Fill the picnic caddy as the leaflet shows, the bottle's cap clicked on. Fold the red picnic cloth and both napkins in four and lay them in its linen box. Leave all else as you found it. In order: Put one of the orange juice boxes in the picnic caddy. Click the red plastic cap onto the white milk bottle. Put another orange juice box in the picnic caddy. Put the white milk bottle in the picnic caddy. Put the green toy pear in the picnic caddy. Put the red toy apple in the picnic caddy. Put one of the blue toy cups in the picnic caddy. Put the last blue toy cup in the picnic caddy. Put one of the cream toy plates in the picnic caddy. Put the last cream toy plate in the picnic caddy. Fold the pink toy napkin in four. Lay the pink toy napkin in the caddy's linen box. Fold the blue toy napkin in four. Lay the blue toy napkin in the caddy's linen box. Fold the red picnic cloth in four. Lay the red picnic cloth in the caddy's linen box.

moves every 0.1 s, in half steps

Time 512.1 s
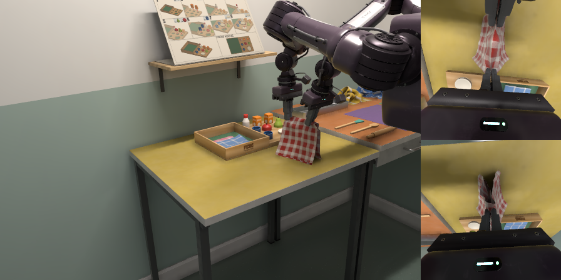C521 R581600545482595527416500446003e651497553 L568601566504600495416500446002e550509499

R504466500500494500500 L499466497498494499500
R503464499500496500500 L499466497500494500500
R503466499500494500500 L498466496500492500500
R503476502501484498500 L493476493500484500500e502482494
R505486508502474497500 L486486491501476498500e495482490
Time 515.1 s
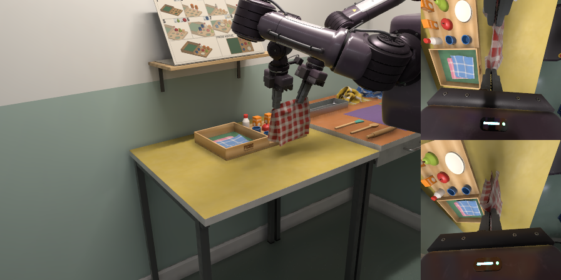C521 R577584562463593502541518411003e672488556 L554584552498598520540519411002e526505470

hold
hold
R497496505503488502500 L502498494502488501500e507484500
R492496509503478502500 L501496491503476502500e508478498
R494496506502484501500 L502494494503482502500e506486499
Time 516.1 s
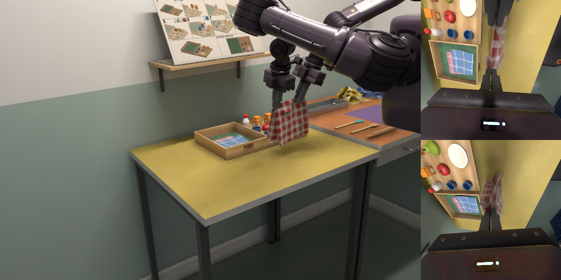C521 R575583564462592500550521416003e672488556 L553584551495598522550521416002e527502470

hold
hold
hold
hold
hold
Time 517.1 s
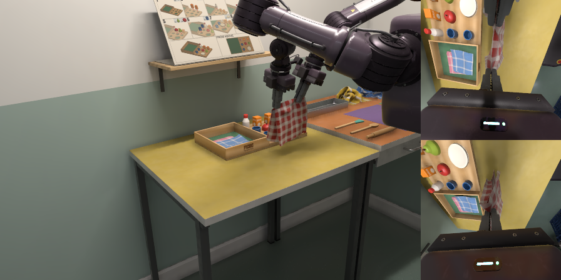C521 R575583564462592500550521416003e672488556 L553584551495598522550521416002e527502470

hold
hold
hold
hold
hold
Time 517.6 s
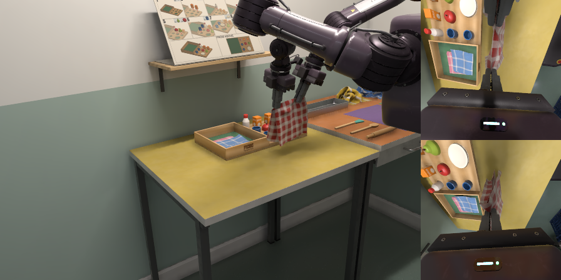C521 R575583564462592500550521416003e672488556 L553584551495598522550521416002e527502470

hold
hold
B501502500
B505510500
B511523499
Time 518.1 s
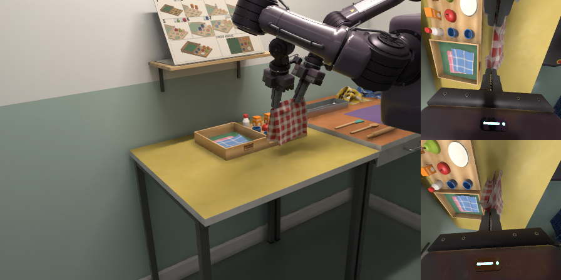C521 R573583564461592500550521416003e670488556 L552584551494597522550521416002e525502470

B517536499
B522545499
B524548500
B522546500
R510496499 B519539499
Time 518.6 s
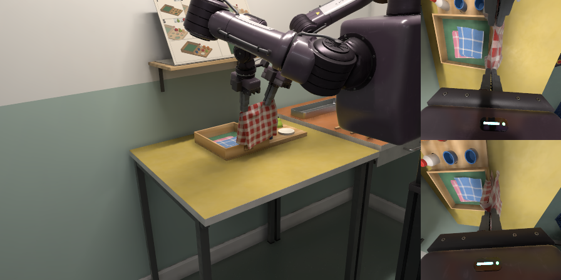C521 R546584562462593500550520416003e644488553 L525585549496598521550521416002e499502468

B514528499
B507514499
hold
hold
L504498498500500500500
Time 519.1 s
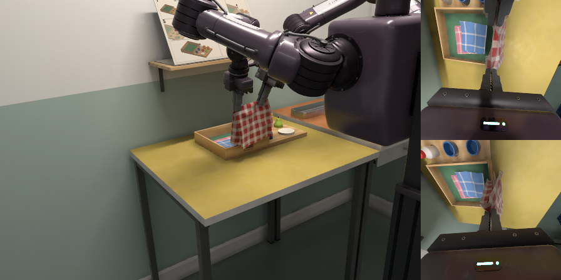C521 R541583561462592500549521416003e637488553 L519584548495597522549521416002e491502468

hold
hold
hold
hold
hold
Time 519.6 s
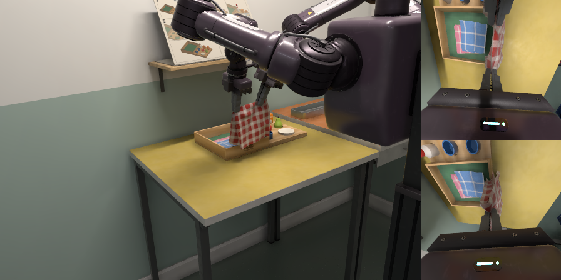C521 R539583561462592500550521416003e636488553 L517584548496598522550521416002e490502467

hold
hold
hold
hold
hold
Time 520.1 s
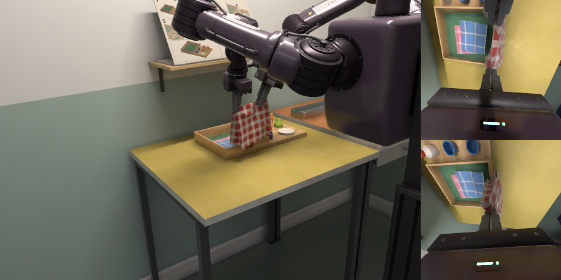C521 R539583561462592500550521416003e636488553 L518584548496598522550521416002e490502467

hold
hold
hold
hold
hold
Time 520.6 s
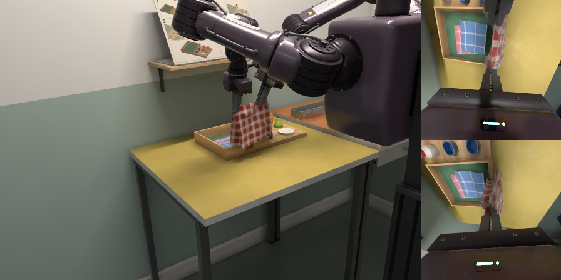C521 R539583561462592500550521416003e636488553 L518584548496598522549521416002e490502467

hold
hold
hold
R496496507503500502500 L496494507503500502500
R489492514507500504500 L488490516507500504500
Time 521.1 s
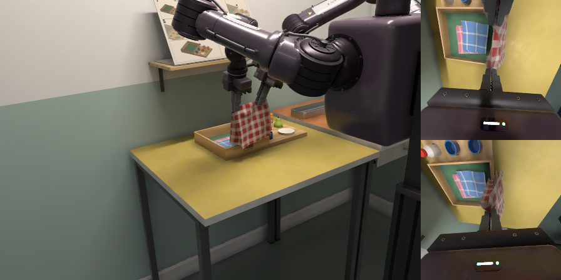C521 R539583562461592502549523416003e636488553 L517584549495597523549523416002e490502467

R485490517508500505500 L486488519508498505500
R484490518508500505500 L486490519508498505500
R485492524510500506500e491512506 L485494524508500505500
R484496530512500507500e494522513 L483498527510500506500
R484500533512500507500e491520511 L484498530512500507500
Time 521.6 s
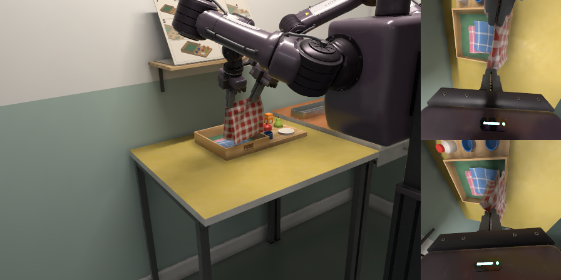C521 R533582569456589510548533419003e635490553 L512582556489594531548532419002e491502468

R484500533512500507500e489514507 L484498533514500508500
R485500528512500507500 L484500530514500508500
R482498529512500507500 L484500530513500506500
R480498532513500506500 L480500532513500506500
R481502535515500507500 L478500536514500508500
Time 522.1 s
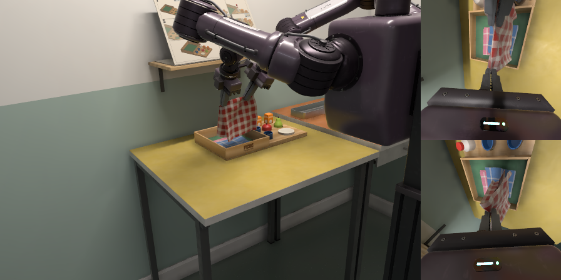C521 R528582579450584521546545424003e632492554 L506583566483589542546545423002e491504469

R479502537514500508500e489524510 L478502538515500510500
R481500538514500508500e492532516 L479502537514500508500
R481502538514500508500 L479500537514500508500
R479502537515500510500 L481500538515500510500
R479502537515500510500e489528510 L481502535515500510500e505508515
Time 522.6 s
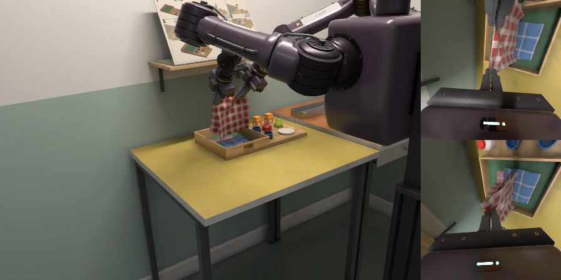C521 R521583589444577531542559431003e629497557 L500584577476581553541558430002e491506472

R481500535514500508500e492536514 L479500534515500507500e507508516
R483504534510500506500e488534511 L481502535511500505500
R483508532508500505500e486536510 L483508532508500505500
R482510529507500504500e486540510 L484510530508500505500
R484510530507500504500 L484510530507500504500
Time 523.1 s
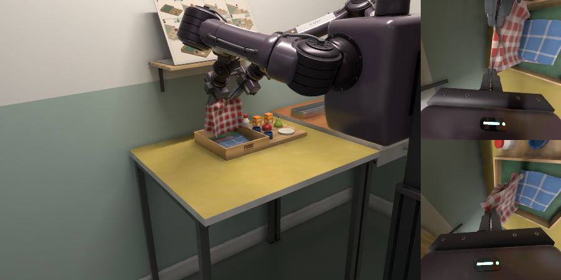C521 R516586599440571537539566436003e627506560 L494586586472575560538566436002e492509475

R484510530507500504500 L484510530507500504500
R485510528507500504500 L485510528507500504500
R488510523 L487510525
R490510520502500504500 L488510519503500502500
R492512516 L492510516
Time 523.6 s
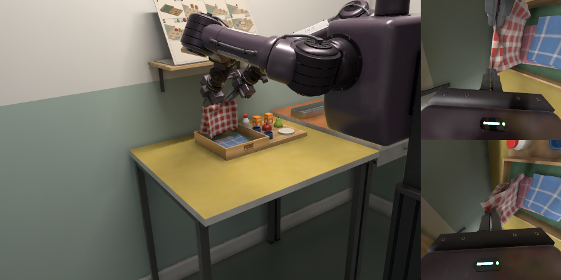C521 R511589606438567540536570439003e623512560 L489589594470571563536570438002e494513480

R492510516502500501500 L492510516
R491508518 L491510518502500501500
R490510515502500501500e484530499 L490510515
R495514508500500500500e485534502 L495514508500500500500
R500518504497500498500e488530500 L498516503498500499500
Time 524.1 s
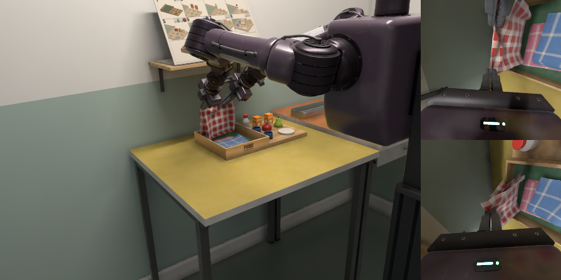C521 R509593611438568540537570439003e620517560 L487594598470571563536570438002e496516483

R502518501497500498500 L502518501497500498500
R503518499497500498500 L503518499495500497500
R506512490493500496500 L506512490493500496500
R512504481490502494500 L510504480492500495500
R514500478489500495500 L515500476490500494500
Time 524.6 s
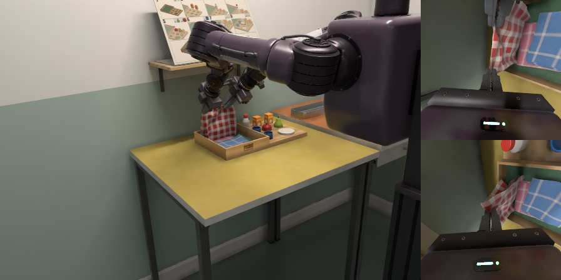C521 R510597609441573535539564434003e618520560 L488597596473577559539564434002e497518485

R515500476489500495500 L515500476488498493500
R515502479488500493500 L514502478488498493500
R515502479488500493500 L513502480487500494500e511494509
R514502478488500493500 L512502477487500494500e511492509
R514502478488500493500 L512502477488500493500
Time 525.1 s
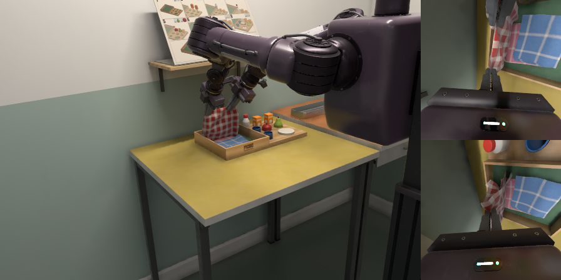C521 R513598603446580527543553427003e619518560 L492598590478584549543553427002e497516485

R514500478488500493500 L515502476488500493500
R513500480490500494500 L513500480490500494500
R508500486493500496500 L508500486493500496500
R506500494
hold
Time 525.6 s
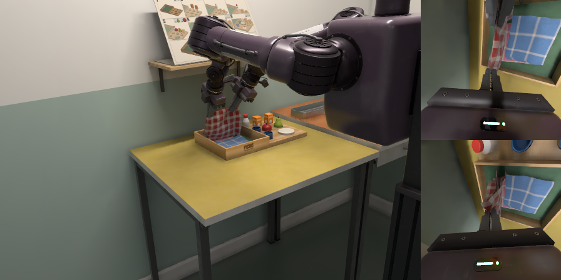C521 R515598600449584521545547424003e619517560 L493599587482588544546547424002e498515485

hold
hold
hold
hold
hold
R505496492498500499500 L506496490498500499500
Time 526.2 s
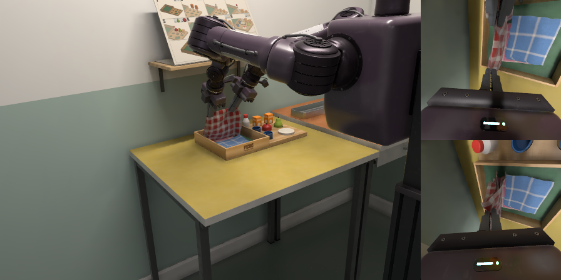C521 R515598600449584521545547424003e619517560 L493599587482588544546547424002e498515485

R510494485495500497500 L511494483495500497500
R513494482493500496500 L512494481493500496500
R513494482493500496500 L512496481492500497500
R512494481493500496500 L512496481492500497500
R512496481493500496500 L512496481493500496500
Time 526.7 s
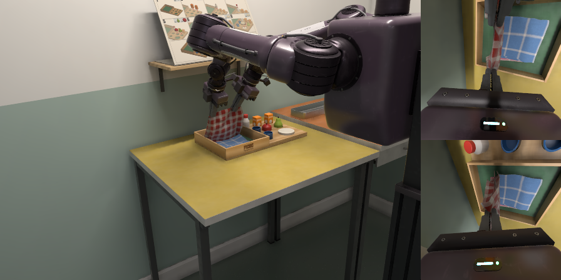C521 R518597596453586517547541422003e620515560 L496598583485591538547541422002e497514484

R511500483492500497500 L511498483493500496500
R511502483493500496500 L508502484492500495500
R511504483493500496500 L510504485492500495500
R510504485492500495500 L511506483493500496500
R511506486492500495500 L511506483493500496500
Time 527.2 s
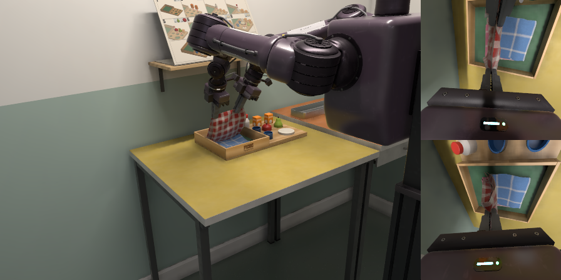C521 R520598592456589510548533419003e620515560 L498599579489594532548533419002e498514484

R511506483493500496500 L511506483492500495500
R511506483493500496500 L511506483492500495500
R511504486493500496500 L511504486493500496500
R508502491495500497500 L508502491
L503500495497500501500
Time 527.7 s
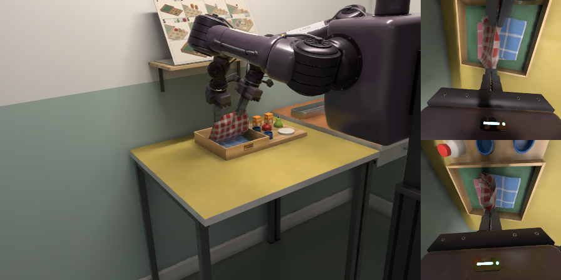C521 R522600588460591505549526417003e620515560 L501601576493596526550526417002e498514485

hold
hold
R506508490496500500500 L506506490497500498500
R511516483490500496500 L511516483492500495500
R512520481490500494500 L512522481490500494500
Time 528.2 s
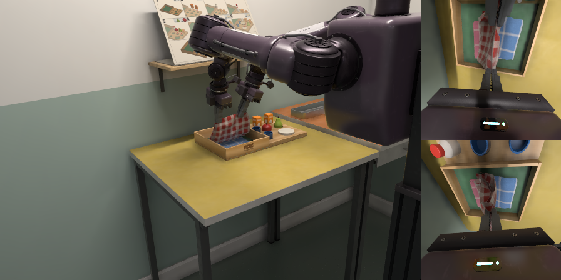C521 R523601587461592502550523416003e619516560 L501602574494597524550524417002e499515486

R512520481490500494500 L512520481490500494500
R513520482490500494500 L512520481490500494500
R512520481490500494500 L512520481490500494500e515508517
R511522483492500495500 L512522481492500495500
R511522483493500496500 L510520485493500496500
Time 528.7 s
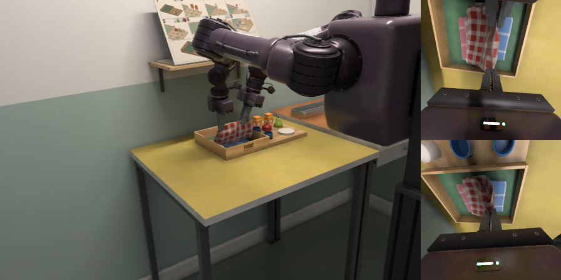C521 R525608582466594493551512415003e617519559 L504608570500599514551512415002e500517488

R511522486495500497500 L508524484493500496500
R511524486493500496500 L508524484492500497500
R511524486493500496500 L510522485492500497500
R510522485495500497500 L510522485493500496500
R507520488497500498500 L507522488
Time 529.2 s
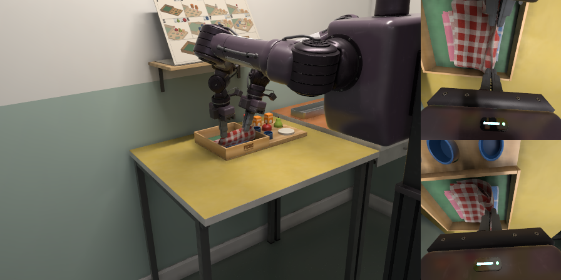C521 R528614579470595487551505414003e616523559 L506615566504600507551504414002e501521490

R505520492497500498500 L505520492498500499500
R506520494497500498500 L505518492497500498500
R506520494 L505518492
R505518492497500501500 L504520493498500499500
R505516492 L504518493498500499500
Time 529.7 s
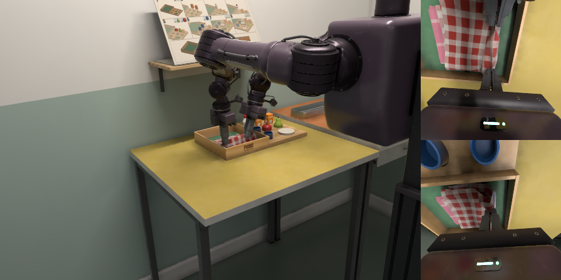C521 R529621577471595484551501414003e615526559 L507622564506600504551501414002e502524491

R505510496498500499500 L503510495
hold
R501498498
hold
hold
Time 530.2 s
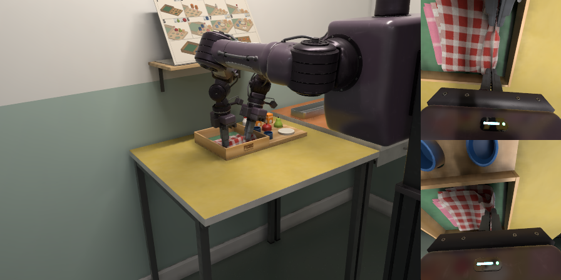C521 R529622577472595483551500414003e614527559 L507623564506600504551500414002e502525491

R504498498500500500510 L502498497500500500511
R503498495500500500517 L503498495500500500518
R503498495 L503498495
R505498496 L503498495
R505498496 L504498493
R503498495
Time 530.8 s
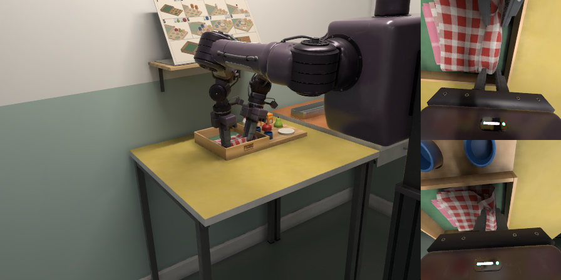C521 R530623576472595483551500414020e615527559 L508623563506600504551500414020e501525490

R505498492 L504498493
R506496490 L506496490
R506496490 L507496488
R508496491 L506496490
R507494493 L505494492
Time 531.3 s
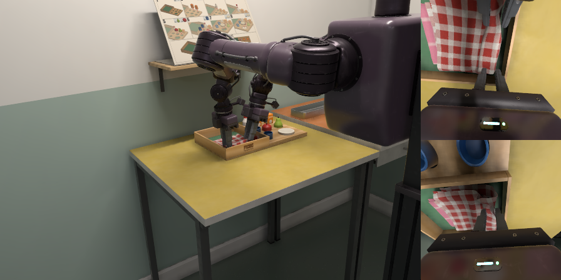C521 R531622574472595483551500414020e617526560 L509623561506600504551500414020e499524489

R506490494 L504490493
R504488493 L503488495
R504488493 L504486493
R507486488 L508486486
R512486481 L512488481
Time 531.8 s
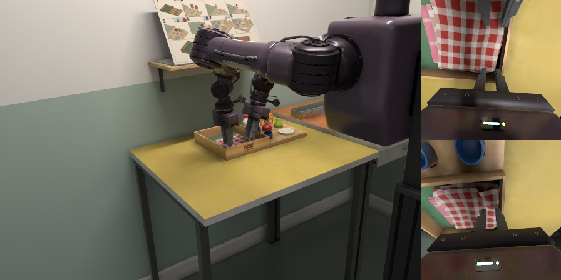C521 R532619572472595483551500414020e619524561 L510620559506600504551500414020e498523487

R515486479 L514486478
R517486477 L514486478
R514480481 L512480481
R511474483 L511472483
R510468485 L511468483e499480494
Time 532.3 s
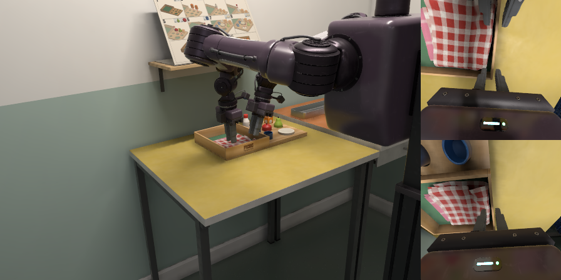C521 R535614567472595483551500414020e624521562 L513615554506600504551501414020e495520483

R511468483 L512468481
R517462473503500502500 L517462473502500501500
R522456464505500503500 L521456463503500502500
R524454458505500503500 L523454460505500503500
R523458460505500503500 L523458463505500503500
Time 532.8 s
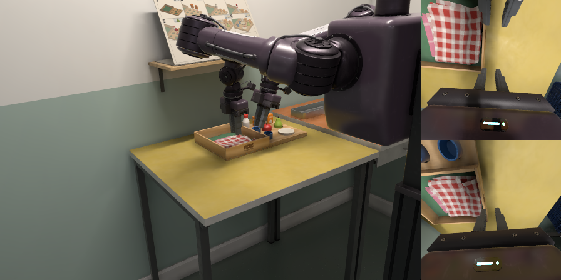C521 R539604560470594487551504414020e632515564 L518604547504600507551504414020e490513475

R515474476 L515474476
hold
hold
R500500500
R507496497500500500512 L501498494500500500512
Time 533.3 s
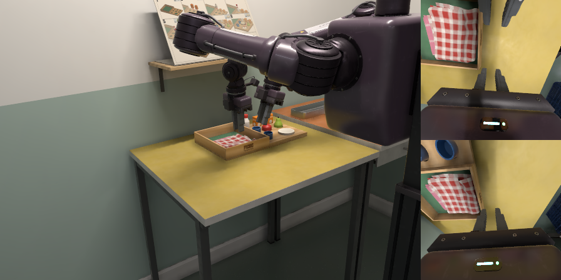C521 R541601557469594488551505414020e635513564 L519601544504600508551505414020e489512472

R531490496 L497490475
R557486496503500499523 L492484457503500499523
R567484495 L490484449
R566484496501500498534 L490484449503500499519
R565486498502500497500 L489484450e483494452
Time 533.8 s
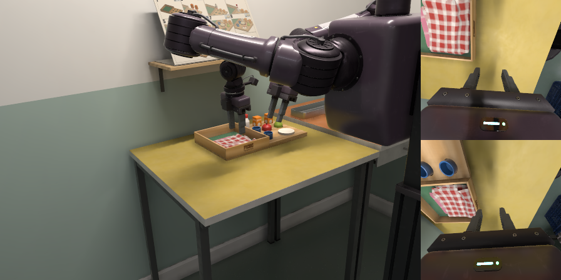C521 R554597556470595489551506414046e648511565 L517598533504599510551507414054e484512461

R565488498502500497518 L489486450501500498511e486494451
R568486497 L487486449501500498500
R568484497501500498512 L487484449501500498511
R566484496e558492487 L489484450501500498500e490494449
R566486496503500499511 L489484450501498498511e494486445
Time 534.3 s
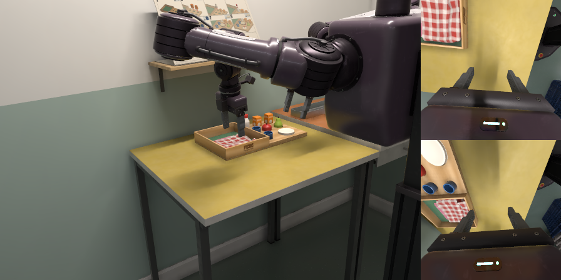C521 R573593556471595491551507414077e665509562 L513594520506599512551507415076e480511445

R566486496504500498500 L488484448503498499500
R566486496502500497511 L488484448503500499511
R566486496 L487484449
R566486496501500498511 L487486449501500498511
R566486496 L489484450
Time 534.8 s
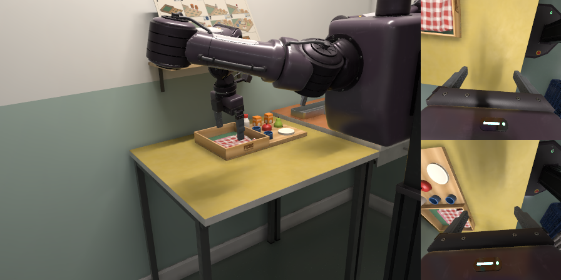C521 R591590556472596493551508414110e683511556 L509590506507599514552509415110e479513427

R561486496502500497500 L489486453501500498500
R539492498 L495492471
hold
L497500501
hold
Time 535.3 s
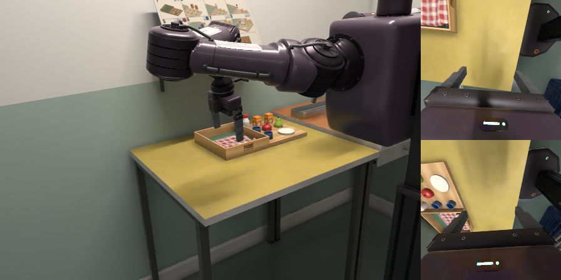C521 R599588555474596494551508414110e691513552 L507588500508599515552509415110e480517420

hold
hold
R503496495 L503496495
hold
hold
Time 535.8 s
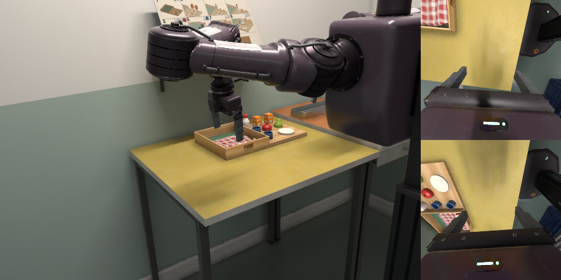C521 R599588555474596494551508414110e691513552 L508588499507599515552509415110e480517420

L503500499
hold
hold
L501498498
hold
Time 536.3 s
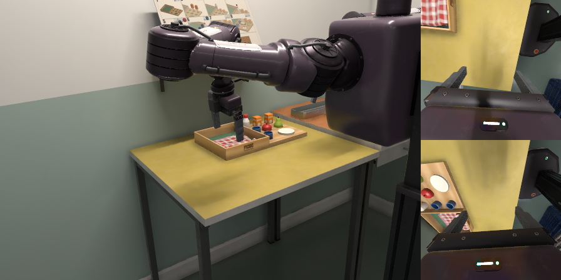C521 R599588555474596494551508414110e691513552 L508588499508599514552508415110e480517420

hold
hold
hold
hold
